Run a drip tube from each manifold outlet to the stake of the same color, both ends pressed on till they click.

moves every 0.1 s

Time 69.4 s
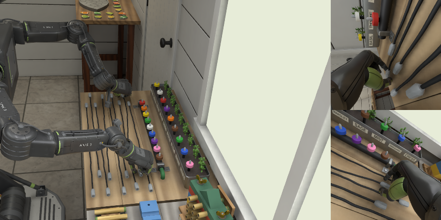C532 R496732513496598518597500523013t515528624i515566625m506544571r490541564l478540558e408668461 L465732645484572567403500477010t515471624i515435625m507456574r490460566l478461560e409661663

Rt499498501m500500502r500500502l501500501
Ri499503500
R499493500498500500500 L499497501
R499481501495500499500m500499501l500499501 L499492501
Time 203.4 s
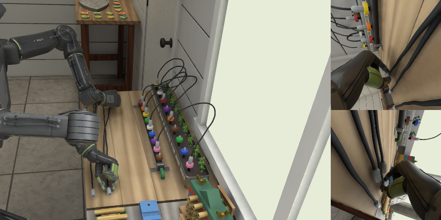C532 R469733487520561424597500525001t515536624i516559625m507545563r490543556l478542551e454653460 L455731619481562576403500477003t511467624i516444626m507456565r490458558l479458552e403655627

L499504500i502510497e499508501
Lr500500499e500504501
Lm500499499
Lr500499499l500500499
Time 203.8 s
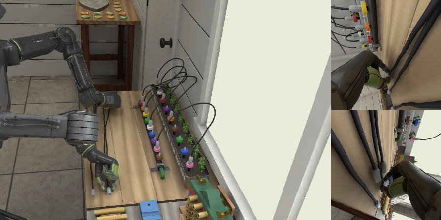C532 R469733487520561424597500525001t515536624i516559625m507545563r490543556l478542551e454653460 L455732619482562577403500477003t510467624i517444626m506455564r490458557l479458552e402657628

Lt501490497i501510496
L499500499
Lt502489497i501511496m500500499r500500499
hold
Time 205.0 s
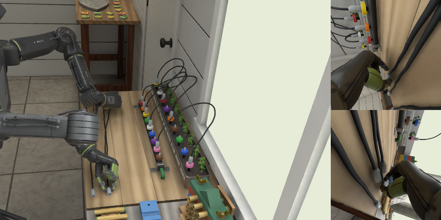C532 R469733487520561424597500525001t515536624i516559625m507545563r490543556l478542551e454653460 L456732619482562576403500477013t513473624i515434626m507456568r490458561l479461555e402658627

Li500501500m500502504l500500502
Lt502499500i500501500r500502503l500500502
Lt501499500m500500502r500500502
Lm500499502r500500502l500500502
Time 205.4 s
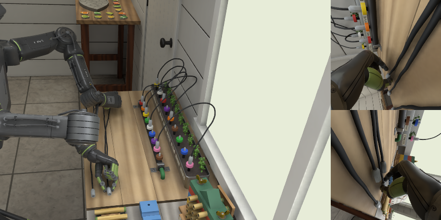C532 R469733487520561424597500525001t515536624i516559625m507545563r490543556l478542551e454653460 L456732619482562576403500477010t515472624i515435626m507458571r490460565l478461557e402658627

L499498499
Ll500500501
Lm499499502l501500501
hold
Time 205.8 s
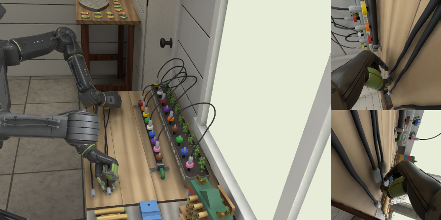C532 R469733487520561424597500525001t515536624i516559625m507545563r490543556l478542551e454653460 L456732619482562576403500477010t515471624i515435626m506457573r490460566l479461559e402657627

hold
L499487499
L499474499
L498461499500502500500
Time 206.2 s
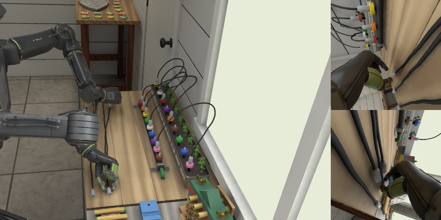C532 R469733487520561424597500525001t515536624i516559625m507545563r490543556l478542551e454653460 L456727619482562577403500477011t515471624i515435626m506457574r490460566l479460559e401655628

L496455499500504500500
L496463500e488479506
L497476500501502500500
L499488499
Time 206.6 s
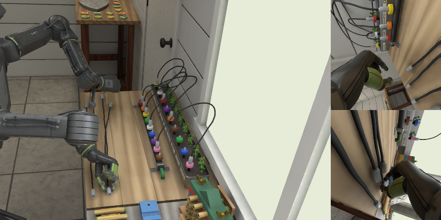C532 R469733487520561424597500525001t515536624i516559625m507545563r490543556l478542551e454653460 L454711620486561578402500482011t515471624i515435626m506457574r490460566l479460559e395646632

hold
hold
hold
L499508500500504500500
L499518501500507500500
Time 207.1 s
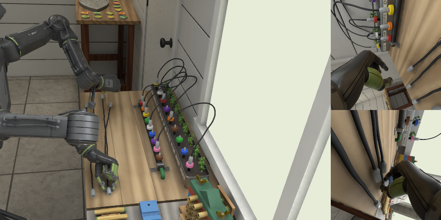C532 R469733487520561424597500525001t515536624i516559625m507545563r490543556l478542551e454653460 L455711620486561578402500482011t515471624i515435626m506457574r490460566l479460559e395647632

L499526501500509500500
L499529501500510500500e492523507
L499528501500508500500
L499524500
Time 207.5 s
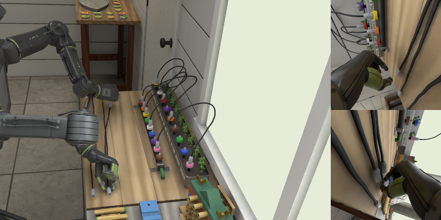C532 R469733487520561424597500525001t515536624i516559625m507545563r490543556l478542551e454654460 L455725621497561579400500496011t515471624i515435626m506457574r490460566l479460559e392655635

L500516499
Re500500501 L499511498e500511500
L499507499e497511502
L500505500e498509501
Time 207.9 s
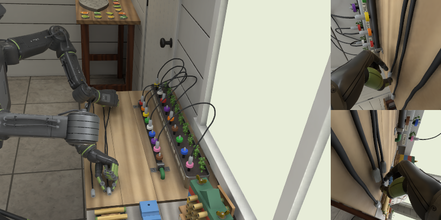C532 R469733487520562424597500525001t515536624i517559625m507545563r490543556l478542551e454653460 L455730620498561579400500497011t515471624i515435626m506457574r490460566l479460559e393660635

Rt503515495i502485494 L499504499
Rt503517494i502483493 L499502499
hold
L499500499
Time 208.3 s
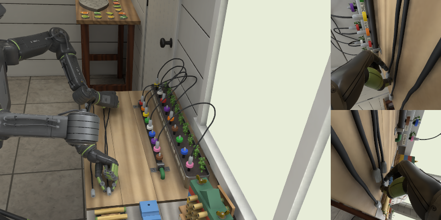C532 R469733487520562424597500525001t515536624i516559625m507545563r490543556l478542551e454653460 L455732621498561579400500497010t515471624i515435626m506457574r490460566l479460559e393661635

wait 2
L499499500t500496500i500506500
L499499501
Lt501496500i501506500
Lt500496500i501507499
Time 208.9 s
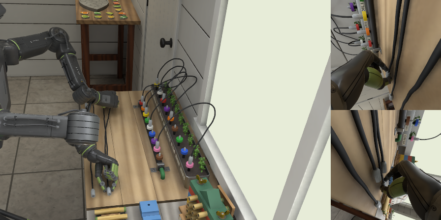C532 R469733487520562424597500525001t515536624i516559625m507545563r490543556l478542551e454653460 L455732621498561579400500497005t515468624i515439626m506457574r490460566l479460559e392661635

Rt503511496i502489496 Lt500496500i501507499
Rt502507498i501493498 Lt500500499i500504499
Rt502508498i501492498 Lt501493498i502509497m500500499r500500499
Rt502510497i501490496 Lt502486495i503515494m501500497r500500497l500500497
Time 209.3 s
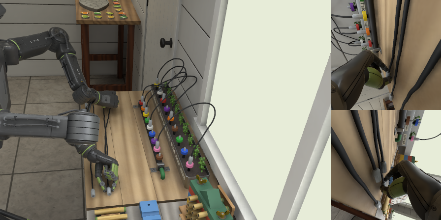C532 R469733487520562424597500525002t515535624i516559625m507545563r490543556l478542551e454653460 L455732621498561579400500497003t515467624i516442626m506457574r490460566l479460559e392661635

Rt502513496i502487495 Lt501487496i502513495m500500498r500500498l500500498
Rt502511497i502488496 Lt500496499i500504499m500501500r500500501l501500500
Rt502507498i501493498 Lt500503500i500498500m499500502l500500502
Lt500505500i500495500m500500502
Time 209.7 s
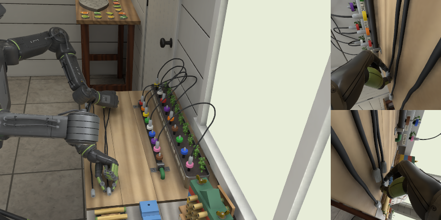C532 R469733487520562424597500525002t515535624i516559625m507545563r490543556l478542551e454653460 L455732621498561579400500497002t515467624i516442626m506457573r490460565l479460558e392661635

Lt500506500i499494500
hold
Lt500501500i499495501
Rt502508498i501491497 L500499499i499496501
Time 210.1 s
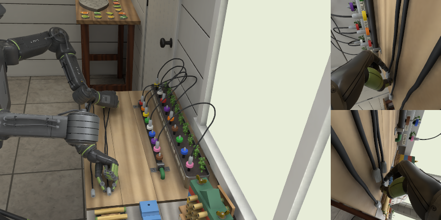C532 R469733487520562424597500525002t515535624i516559625m507545563r490543556l478542551e454653460 L455732621498561579400500497011t515473624i515438625m506457574r490460566l479460559e392661635

Rt502507498i501492498
Li499496500
L500498499
Rt502509498i501490497 L500498498
